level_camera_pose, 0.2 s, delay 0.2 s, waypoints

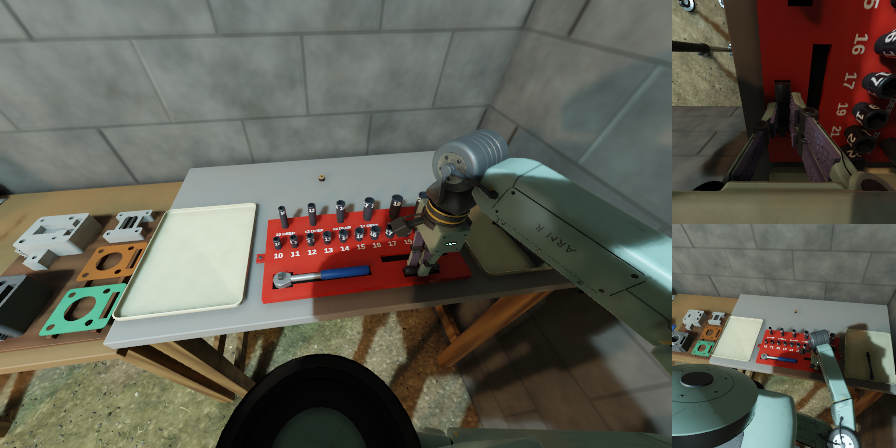R 178 421 282, 0 100 0, -13 0 99, 14. Base. Camera 460, 0 73 69, 100 0 0
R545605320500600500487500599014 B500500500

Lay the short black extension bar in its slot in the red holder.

R545607321500600500487500599000
